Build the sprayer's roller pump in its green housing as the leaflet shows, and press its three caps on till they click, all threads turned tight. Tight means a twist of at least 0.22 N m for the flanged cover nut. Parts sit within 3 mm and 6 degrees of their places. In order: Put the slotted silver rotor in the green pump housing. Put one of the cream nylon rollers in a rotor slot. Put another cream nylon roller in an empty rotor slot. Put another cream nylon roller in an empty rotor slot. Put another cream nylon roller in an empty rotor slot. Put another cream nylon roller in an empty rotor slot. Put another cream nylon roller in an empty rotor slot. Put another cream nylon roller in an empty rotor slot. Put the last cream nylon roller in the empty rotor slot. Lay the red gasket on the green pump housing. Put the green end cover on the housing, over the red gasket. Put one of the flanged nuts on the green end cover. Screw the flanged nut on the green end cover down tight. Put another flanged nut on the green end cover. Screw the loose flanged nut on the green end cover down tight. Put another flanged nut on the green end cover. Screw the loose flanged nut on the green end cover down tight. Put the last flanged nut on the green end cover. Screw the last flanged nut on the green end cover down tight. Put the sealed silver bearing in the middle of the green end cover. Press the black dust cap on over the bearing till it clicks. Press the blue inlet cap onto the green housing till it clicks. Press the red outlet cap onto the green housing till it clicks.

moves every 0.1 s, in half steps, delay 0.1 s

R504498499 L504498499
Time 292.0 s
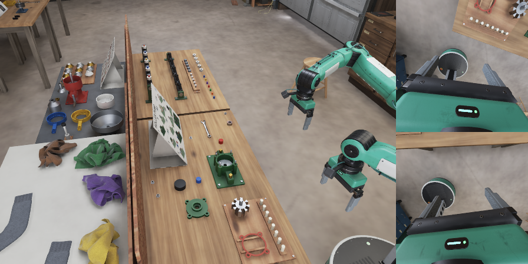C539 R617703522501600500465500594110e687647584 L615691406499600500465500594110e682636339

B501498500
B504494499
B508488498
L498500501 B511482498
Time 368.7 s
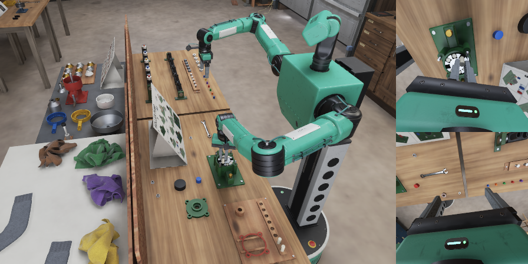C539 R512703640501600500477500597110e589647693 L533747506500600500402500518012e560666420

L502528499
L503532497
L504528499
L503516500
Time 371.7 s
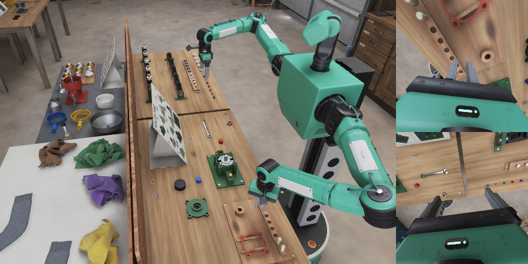C539 R512703640501600500477500597110e589647693 L571754432500600500412499547021e641668377

L550516407499510498500
L548516411499510498500
L540514428500508500500
L528512449500506500500
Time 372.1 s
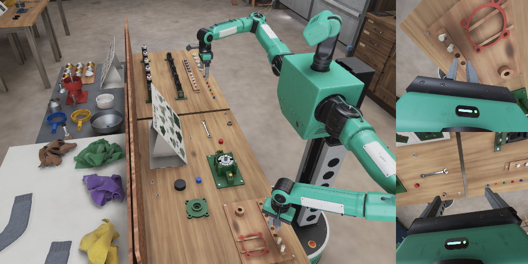C539 R512703640501600500477500597110e588647693 L581758413500600501415500553021e662671379

L515508472
hold
hold
hold
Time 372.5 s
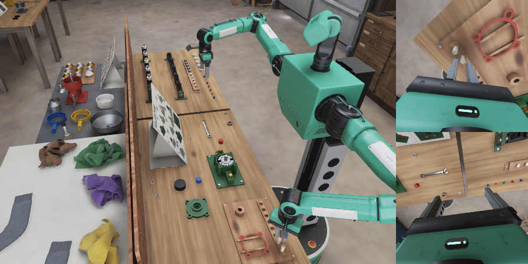C539 R512703640501600500477500597110e588647693 L583759409500600500416500554021e665671379

hold
hold
L501498502
L500498503
hold
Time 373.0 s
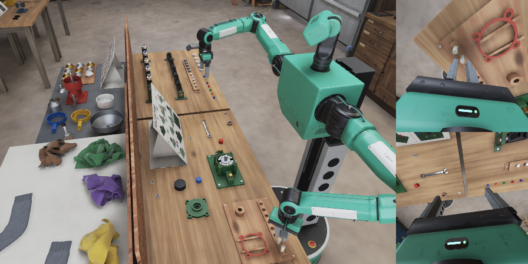C539 R512703640501600500477500597110e588647693 L583759409500600500416500554021e665671379

hold
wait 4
L503506500
L504514502
L501518502
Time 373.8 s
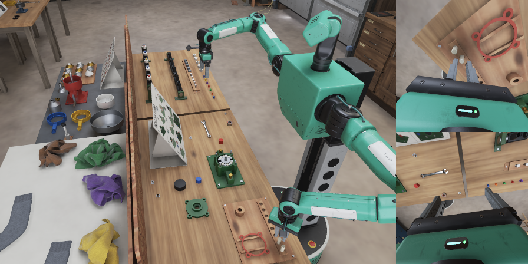C539 R512703640501600500477500597110e588647693 L583760410500600500416500554021e664671379

L501518502
L503512500
hold
hold
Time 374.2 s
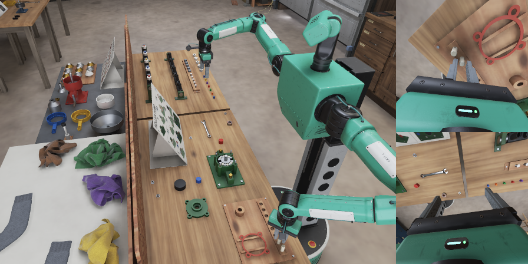C539 R512703640501600500477500597110e588647693 L583764410500600500416500554021e663671379

hold
L500498500498500501478
hold
hold
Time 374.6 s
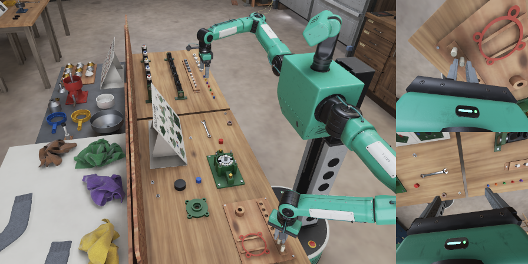C539 R512703640501600500477500597110e588647693 L583763410500600500416500554013e663671379

L503498500
hold
hold
hold
L501482502
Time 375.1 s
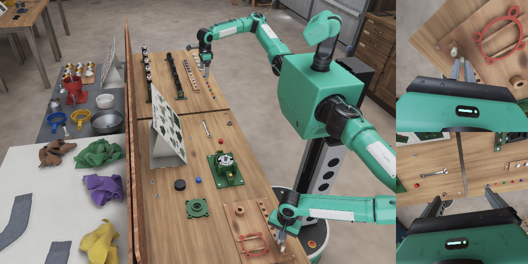C539 R512703640501600500477500597110e588647693 L583763410500600500416500554012e663671379

L498464504
L489452525500504500500
L478450549500508500500
L464460569500510500500
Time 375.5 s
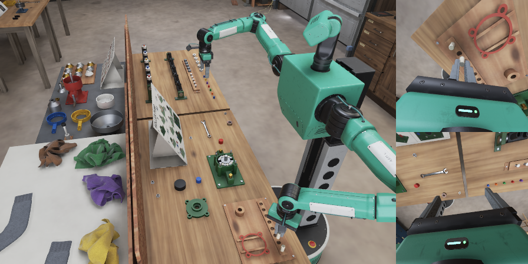C539 R512703640501600500477500597110e588647693 L580754415500600500417500556012e661670379

L455474581500510500500
Re499498498 L456480588502508499500e391484491
L456480588503508500500e386480501
L455480587501510502500e386480506
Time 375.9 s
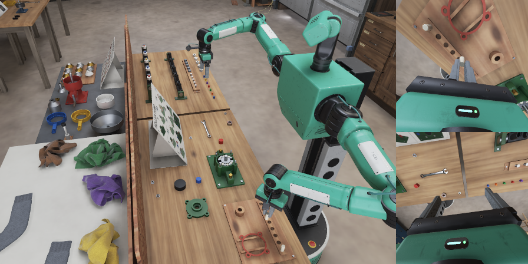C539 R512703640501600500477500597110e588647693 L570749434500600500422500562012e639667377

L458480587500510500500
L456480588500510500500
L456482588501510502500
L455480587501510502500
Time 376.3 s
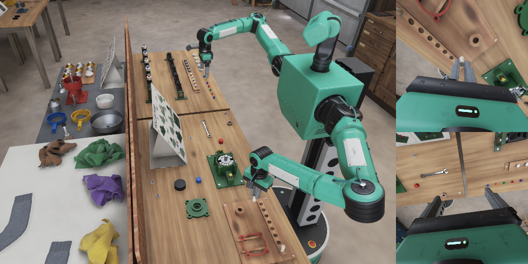C539 R512703640501600500477500597110e588647693 L560745454500600499427501568012e613664382

L456480585501510502500e390480546
L458482587503510500500
L455480587501508502500
L455480587500508500500
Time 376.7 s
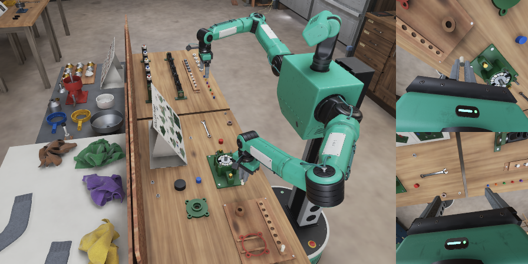C539 R512703640501600500477500597110e589647693 L549740473500600499432500573012e589661393

L456482585500510500500
L456484585501510502500e421490568
L456484585501510502500e426488571
L456488585500510500500
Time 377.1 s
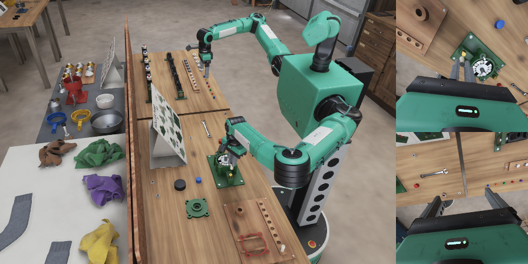C539 R512703640501600500477500597110e589647693 L539737493500600499437501578012e570658409

L458498584500510500500
L463516575501508502500
L470530558501508502500
L486536530
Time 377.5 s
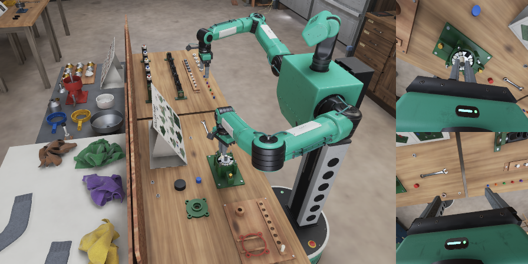C539 R512703640501600500477500597110e589647693 L530740510500600499443501582012e558662424

L498536507
L503520497
L505506496
hold
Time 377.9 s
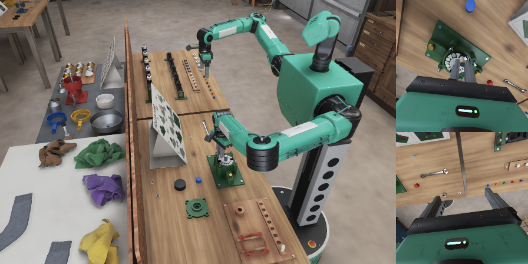C539 R512703640501600500477500597110e589647693 L530745511500600499443501582012e557665426

L502498499
hold
hold
hold
L502498496
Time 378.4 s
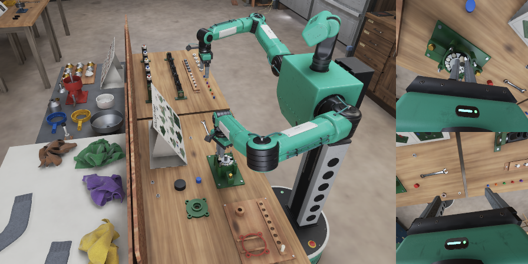C539 R512703640501600500477500597110e589647693 L529745511500600499443501582012e557665426

hold
hold
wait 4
L504504499
L504512499501500502500
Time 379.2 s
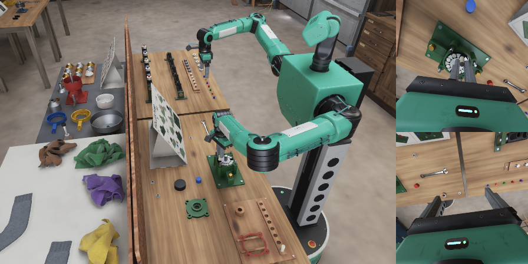C539 R512703640501600500477500597110e589647693 L529746511500600499443501582012e557665426

L502522499
L502528499
L503532497e495514509
L503530497
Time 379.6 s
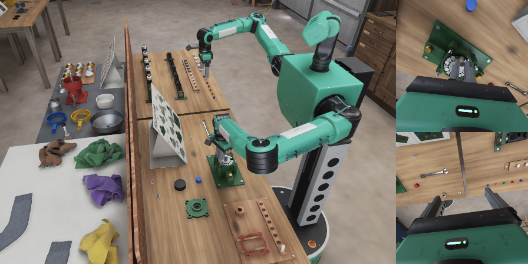C539 R512703640501600500477500597110e589647693 L529752511500600500443500582012e557668426

L503516500
hold
hold
L503498497500500500510
L503498497500500500508
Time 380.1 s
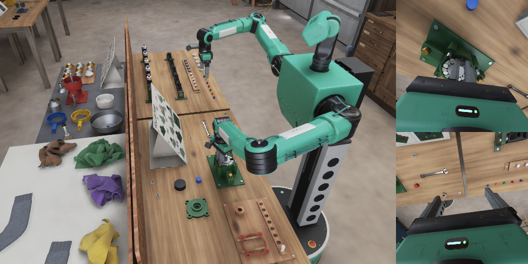C539 R512703640501600500477500597110e589647693 L529754511499600500443500582012e556669427

hold
hold
hold
hold
L502476499
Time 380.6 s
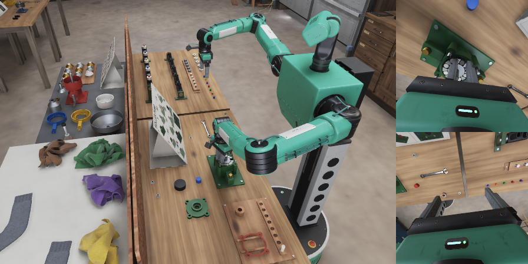C539 R512703640501600500477500597110e589647693 L530754511500600500443500582020e556669426

L503452495
L517448468500496500500
L533458439500492500500
L543476417500492500500
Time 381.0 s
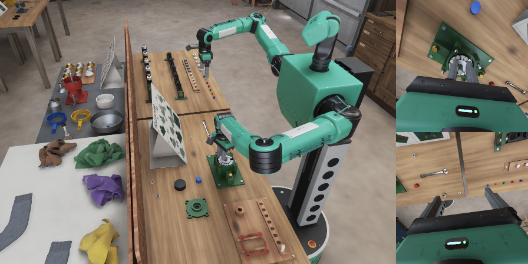C539 R512703640501600500477500597110e589647693 L533744504499600500441500580020e562663419

L549494405500490500500
L552504403500490500500e573494422
L550508404500490500500
L549512405499490498500
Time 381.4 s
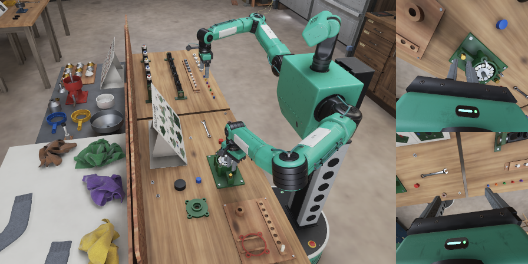C539 R512703640501600500477500597110e589647693 L545745480499600500434499575020e578662401

L550514407499490498500
L552516405500490500500
L552516403500490500500e607504441
L550514404500492500500
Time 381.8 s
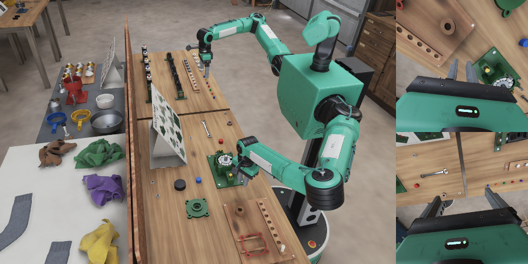C539 R512703640501600500477500597110e589647693 L556748459499600500429499570020e601664386

L549514405499492498500
L552516405499490498500
L550516404500490500500
L550516404500490500500
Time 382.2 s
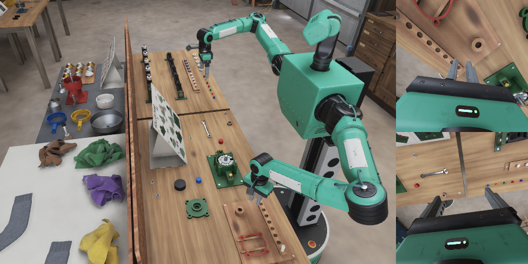C539 R512703640501600500477500597110e588646693 L565752440499600500424499566020e628667378

L549514405499490498500
L549514405499490498500
L549514405500490500500
L550514407498490501500
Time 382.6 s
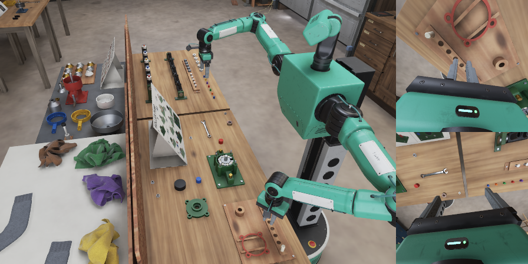C539 R512703640501600500477500597110e588646693 L576755419500600501420499559020e654669377

L548514411497490500500e585514515
L538514427499492498500e561514514
L526512447500494500500e543508511
L514506473e518502506
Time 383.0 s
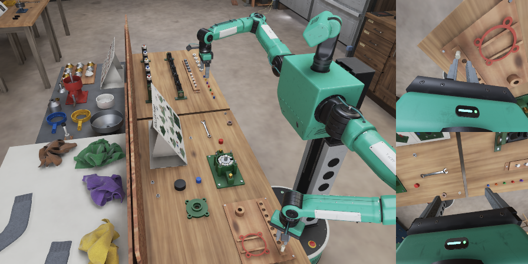C539 R512703640501600500477500597110e588647693 L584759403500600501416499554020e670672380

L506502492e504502502
hold
hold
hold
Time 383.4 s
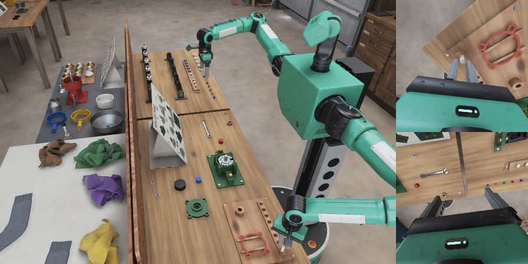C539 R512703640501600500477500597110e588647693 L585759402500600500416500554020e671672381

hold
hold
L500500503
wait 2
L503498500
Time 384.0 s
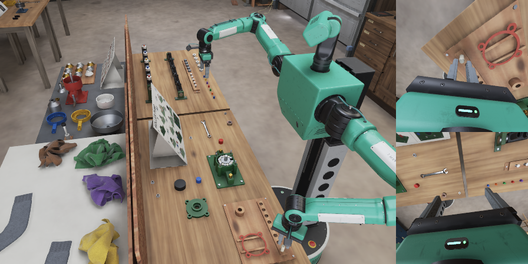C539 R512703640501600500477500597110e588647693 L585759402500600500416500554020e670672381

hold
hold
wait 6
L501504502
L501512502
